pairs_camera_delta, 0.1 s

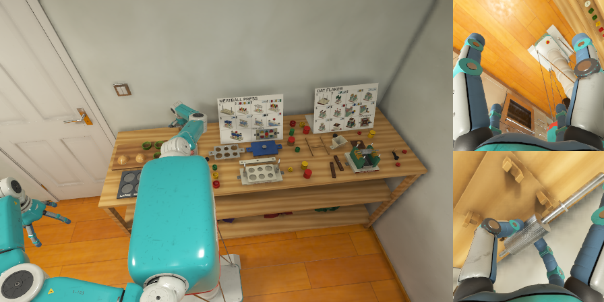R -295 -174 1681, 3 43 90, -10 -90 43, 23, tips 0 -17 122, 98 0 107, 0 19 123, -95 0 108. L -636 256 857, 3 65 76, -10 -75 65, 126, tips 0 73 123, 73 0 123, 0 -73 123, -73 0 123. Base. Camera 1211, -4 -65 -76

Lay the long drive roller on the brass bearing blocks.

R: position x=-1 y=-6 z=-7 grip=-15 thumb thumb_x=+0 thumb_y=+25 thumb_z=-16 index index_x=+0 index_y=+0 index_z=+0 middle middle_x=+0 middle_y=-35 middle_z=-27 ring ring_x=-3 ring_y=+0 ring_z=-2 | L: position x=+0 y=+0 z=+0 | base forward=+0 left=+0 turn_left=+0.0
